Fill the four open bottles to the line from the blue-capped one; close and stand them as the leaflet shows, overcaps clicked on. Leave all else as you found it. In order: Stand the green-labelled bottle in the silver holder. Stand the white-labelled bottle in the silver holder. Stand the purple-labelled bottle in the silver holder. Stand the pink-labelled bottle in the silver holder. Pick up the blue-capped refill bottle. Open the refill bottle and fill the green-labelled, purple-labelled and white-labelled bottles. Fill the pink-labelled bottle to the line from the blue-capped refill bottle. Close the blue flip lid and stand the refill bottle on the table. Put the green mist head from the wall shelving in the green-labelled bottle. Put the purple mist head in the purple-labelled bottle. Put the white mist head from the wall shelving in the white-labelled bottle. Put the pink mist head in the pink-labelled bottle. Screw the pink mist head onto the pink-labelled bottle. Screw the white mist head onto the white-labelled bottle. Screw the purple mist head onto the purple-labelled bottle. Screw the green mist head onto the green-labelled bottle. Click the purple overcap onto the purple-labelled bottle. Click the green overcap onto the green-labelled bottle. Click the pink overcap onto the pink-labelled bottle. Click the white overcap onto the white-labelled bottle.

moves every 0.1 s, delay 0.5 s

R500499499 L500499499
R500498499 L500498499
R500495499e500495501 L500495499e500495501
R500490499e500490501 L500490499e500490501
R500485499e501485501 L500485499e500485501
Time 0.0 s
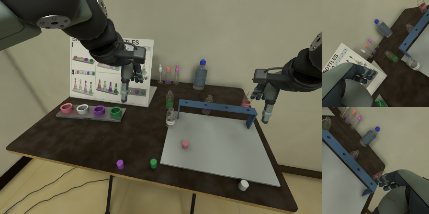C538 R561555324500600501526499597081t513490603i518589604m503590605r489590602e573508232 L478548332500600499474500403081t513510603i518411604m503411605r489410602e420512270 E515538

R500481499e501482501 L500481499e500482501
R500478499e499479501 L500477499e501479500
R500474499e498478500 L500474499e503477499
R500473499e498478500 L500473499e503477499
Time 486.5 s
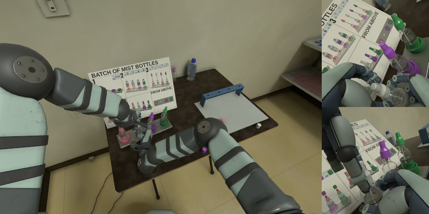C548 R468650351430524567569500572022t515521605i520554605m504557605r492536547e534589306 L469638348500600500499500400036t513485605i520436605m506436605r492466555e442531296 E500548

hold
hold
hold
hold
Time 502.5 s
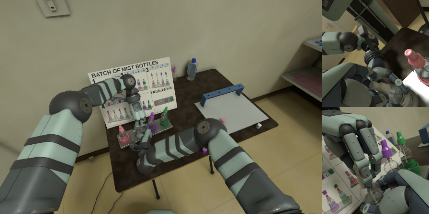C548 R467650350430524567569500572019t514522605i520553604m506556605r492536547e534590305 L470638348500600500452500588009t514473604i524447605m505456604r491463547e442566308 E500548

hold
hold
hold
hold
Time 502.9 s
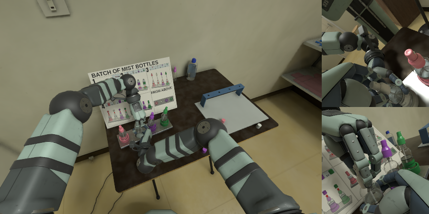C548 R467650350430524567569500572019t514522605i520553604m506556605r492536547e534590305 L470638348500600500452500588009t514473604i524447605m505456604r491463547e442566308 E500548

hold
hold
hold
hold
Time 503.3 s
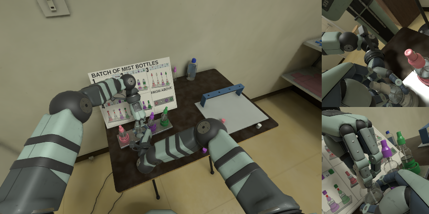C548 R467650350430524567569500572019t514522605i520553604m506556605r492536547e534590305 L470638348500600500452500588009t514473604i524447605m505456604r491463547e442566308 E500548

hold
hold
hold
hold
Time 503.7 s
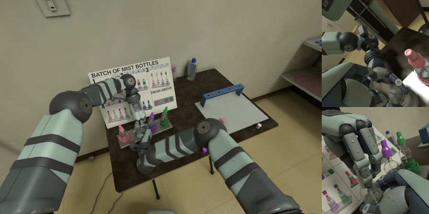C548 R467650350430524567569500572019t514522605i520553604m506556605r492536547e534590305 L470638348500600500452500588009t514473604i524447605m505456604r491463547e442566308 E500548

hold
hold
hold
hold
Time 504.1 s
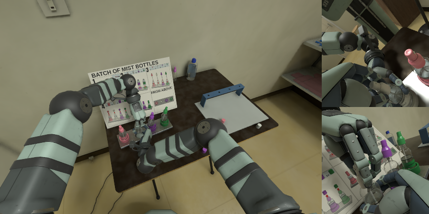C548 R467650350430524567569500572019t514522605i520553604m506556605r492536547e534590305 L470638348500600500452500588009t514473604i524447605m505456604r491463547e442566308 E500548

hold
hold
hold
hold
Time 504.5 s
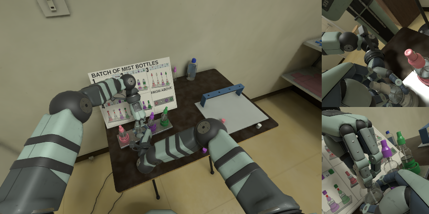C548 R467650350430524567569500572019t514522605i520553604m506556605r492536547e534590305 L470638348500600500452500588009t514473604i524447605m505456604r491463547e442566308 E500548

hold
hold
hold
hold
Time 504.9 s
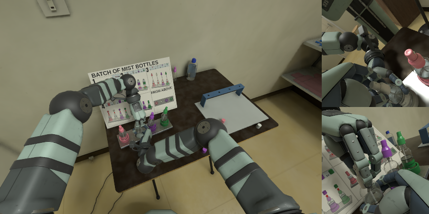C548 R467650350430524567569500572019t514522605i520553604m506556605r492536547e534590305 L470638348500600500452500588009t514473604i524447605m505456604r491463547e442566308 E500548

hold
hold
hold
Lt504477491m500502499
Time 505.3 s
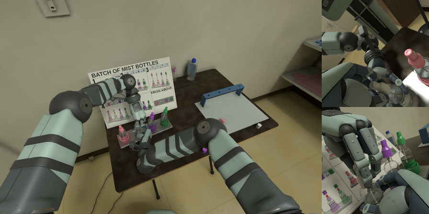C548 R467650350430524567569500572019t514522605i520553604m506556605r492536547e534590305 L470638348500600500452500588009t514473604i524447605m505456604r491463547e442566308 E500548

hold
hold
hold
hold
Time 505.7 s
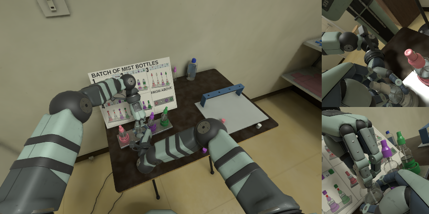C548 R467650350430524567569500572019t514522605i520553604m506556605r492536547e534590305 L470638348500600500452500588009t514473604i524447605m505456604r491463547e442566308 E500548

hold
hold
hold
hold
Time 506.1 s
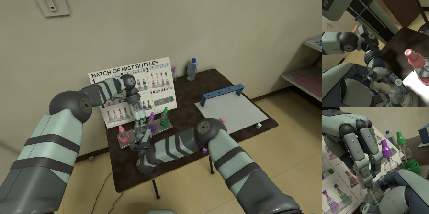C548 R467650350430524567569500572019t514522605i520553604m506556605r492536547e534590305 L470638348500600500452500588009t515473604i524447605m505456604r491463547e442566308 E500548

hold
hold
hold
hold
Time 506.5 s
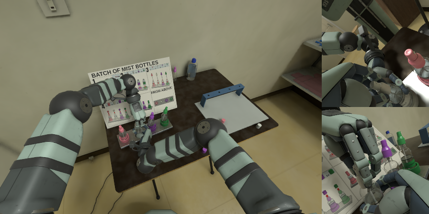C548 R467650350430524567569500572019t514522605i520553604m506556605r492536547e534590305 L470638348500600500452500588009t515473604i524447605m505456604r491463547e442566308 E500548

hold
hold
hold
hold
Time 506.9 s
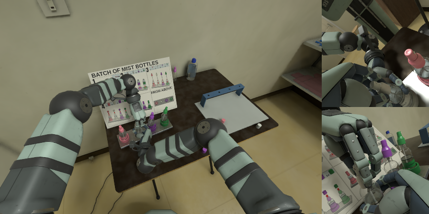C548 R467650350430524567569500572019t514522605i520553604m506556605r492536547e534590305 L470638348500600500452500588009t515473604i524447605m505456604r491463547e442566308 E500548

hold
hold
hold
hold
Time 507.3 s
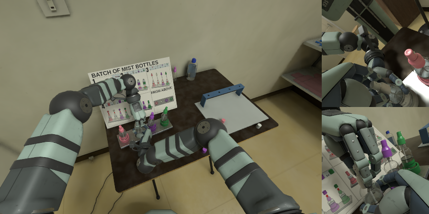C548 R467650350430524567569500572019t514522605i520553604m506556605r492536547e534590305 L470638348500600500452500588009t515473604i524447605m505456604r491463547e442566308 E500548

hold
Lt502476490
hold
hold
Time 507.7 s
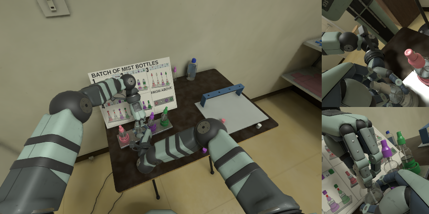C548 R467650350430524567569500572019t514522605i520553604m506556605r492536547e534590305 L470638348500600500452500588009t515473604i524447605m505456604r491463547e442566308 E500548

hold
hold
hold
hold
